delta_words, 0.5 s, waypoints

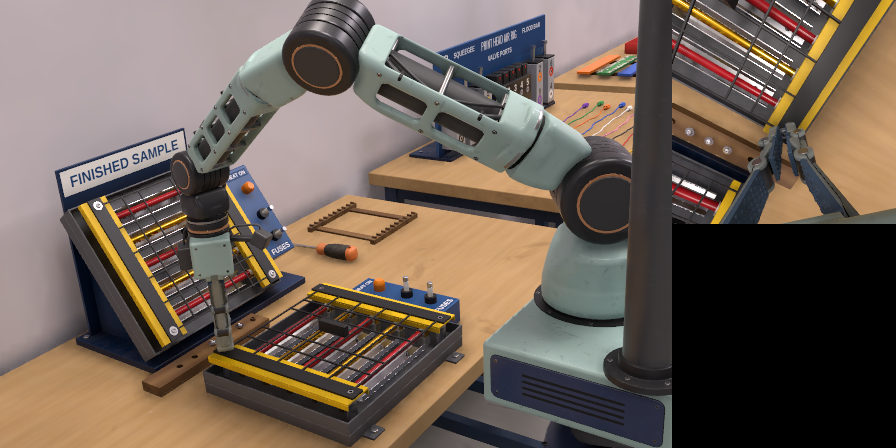R -232 624 1169, 0 100 -1, 16 -1 -99, 8. Base. Camera 714, -3 36 93, 100 8 0

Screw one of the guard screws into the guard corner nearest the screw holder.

R left 2 down 6 near 2 cw 31 close 1 B500500500
